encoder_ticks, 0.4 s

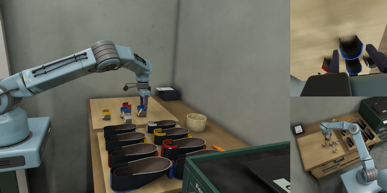R joints 11 66 61 74 -82 85 27, 658 187 72, 0 -1 -100, 0 -100 1, 63. Torso joints 467. Camera 357 -820 416, 29 92 -28, 96 -29 3
2169,2797,2738,2891,1114,3020,2352,63,467

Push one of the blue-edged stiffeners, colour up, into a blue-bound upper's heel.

2175,2796,2738,2896,1115,3017,2351,63,467
